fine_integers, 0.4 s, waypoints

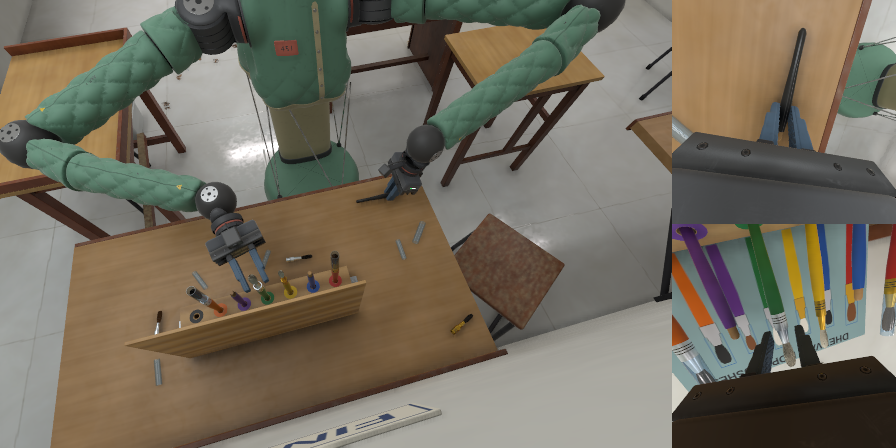R 803 -238 166, 96 26 -11, -26 97 2, 30. L 584 154 14, -1 -27 -96, -100 3 0, 14. Base. Camera 1032 -122 807, -44 11 -89, 25 97 0
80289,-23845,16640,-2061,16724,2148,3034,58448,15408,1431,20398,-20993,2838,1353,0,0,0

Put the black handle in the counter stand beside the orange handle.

77752,-25717,16782,-1907,17507,2209,3034,59383,12846,3934,20080,-22463,3233,37,3,3,1
